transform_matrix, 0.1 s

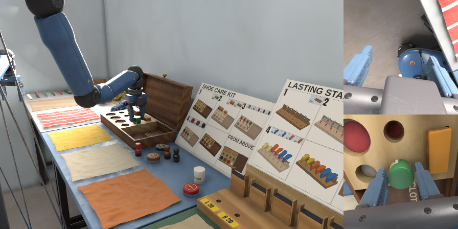R 517 -348 73, 0 0 -100, 71 -71 0, 46. L 518 339 138, 0 0 -100, 0 -100 0, 94. Base. Camera -808 -805 548, 93 20 -31, 21 -98 0
right matrix: 0.706 0.708 -0.001 0.517 0.708 -0.706 -0.002 -0.348 -0.002 0.000 -1.000 0.073; gripper: 0.046
left matrix: 1.000 0.000 0.000 0.518 0.000 -1.000 0.000 0.339 0.000 0.000 -1.000 0.138; gripper: 0.094
base: 0.000 0.000 0.000

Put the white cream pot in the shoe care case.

right matrix: 0.706 0.708 -0.002 0.514 0.708 -0.706 -0.002 -0.350 -0.002 0.000 -1.000 0.083
left matrix: 1.000 0.000 0.000 0.519 0.000 -1.000 0.000 0.339 0.000 0.000 -1.000 0.138
